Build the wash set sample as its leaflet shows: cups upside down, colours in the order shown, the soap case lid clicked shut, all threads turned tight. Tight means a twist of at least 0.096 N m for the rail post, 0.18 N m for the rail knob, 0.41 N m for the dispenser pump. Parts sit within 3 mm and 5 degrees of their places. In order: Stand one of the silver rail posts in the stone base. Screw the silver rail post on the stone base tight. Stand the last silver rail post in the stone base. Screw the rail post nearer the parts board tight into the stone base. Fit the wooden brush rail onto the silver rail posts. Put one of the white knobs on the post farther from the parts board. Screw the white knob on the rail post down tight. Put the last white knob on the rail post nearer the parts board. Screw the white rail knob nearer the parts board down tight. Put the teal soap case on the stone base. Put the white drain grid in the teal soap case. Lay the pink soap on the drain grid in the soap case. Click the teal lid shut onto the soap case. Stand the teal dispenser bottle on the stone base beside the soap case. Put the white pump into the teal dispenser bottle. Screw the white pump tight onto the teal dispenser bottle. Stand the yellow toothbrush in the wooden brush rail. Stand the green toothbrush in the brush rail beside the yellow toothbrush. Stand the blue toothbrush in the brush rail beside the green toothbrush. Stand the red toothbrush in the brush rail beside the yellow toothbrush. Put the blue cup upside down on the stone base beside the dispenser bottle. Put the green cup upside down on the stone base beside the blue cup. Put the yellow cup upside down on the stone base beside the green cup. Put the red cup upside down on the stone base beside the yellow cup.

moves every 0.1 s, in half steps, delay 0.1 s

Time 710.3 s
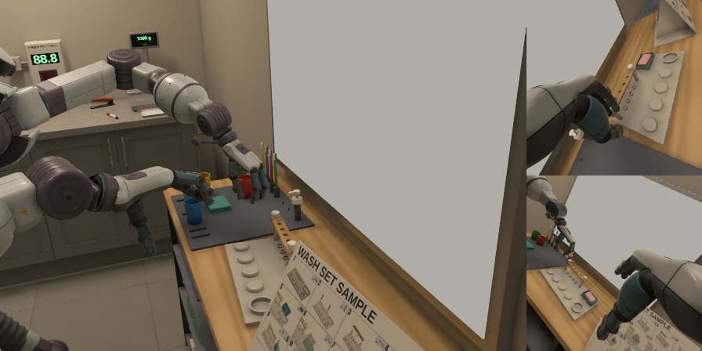C521 R450606463535588531566453559119t521486652i530630654m506630654e325582361 L476654592499600501415499552030t521467653i534417654m509417655e372565681

L544500401498530499500e575512436
L546500402498530499500e572518434
L545500404500530500500e568524432
L543500403500530500500e564530430
L543502403498530499500e561538428
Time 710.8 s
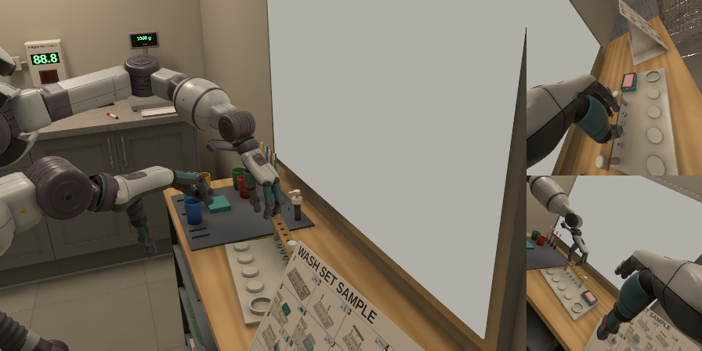C521 R450606463535588531566453559119t521486652i530630654m506630654e325582361 L488654565499600501433499574030t521467653i534417654m509417655e392569663

L544498401498530499500e561536419
L543500403498530499500e560536412
L544500401498528499500
L543502403501528498500
L542510404501530498500e548542392
